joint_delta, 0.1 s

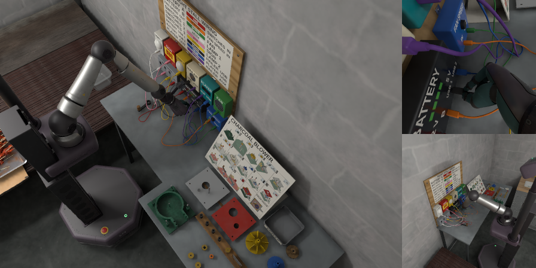R joints -18 63 -30 94 -17 0 142, 663 -93 48, 66 23 -71, -8 -92 -37, 0, tips 15 37 125, 18 53 126, 6 44 69, -9 40 62, -20 39 55. Torso joints 754. Base. Camera 31 -981 1634, 32 39 -87, 79 -62 1

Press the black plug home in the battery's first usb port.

R490507496478516528514500t502513496i501486495m500500498r500500498l501500499 B500500500
